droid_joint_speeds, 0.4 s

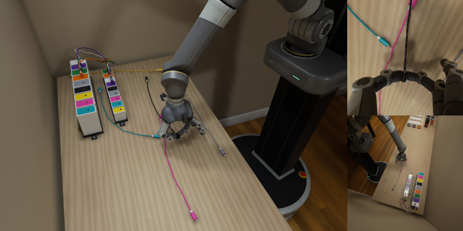R joints -4 46 -14 106 17 37 142, 587 -41 44, 0 7 -100, -100 -1 0, 5, tips 0 -17 157, 30 97 175, 0 11 159, -30 99 175. Torso joints 834. Base. Camera 929 532 813, -35 -62 -70, -87 50 0

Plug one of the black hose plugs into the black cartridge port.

[-0.10, -0.44, -0.15, 0.19, -0.11, 0.07, -0.05, 1.00, 0.000, 0.000, 0.000, 0.000, -0.005, 0.000, 0.000, 0.000, 0.000, 0.000, -0.005, 0.001, 0.000, 0.000, 0.000, 0.000]
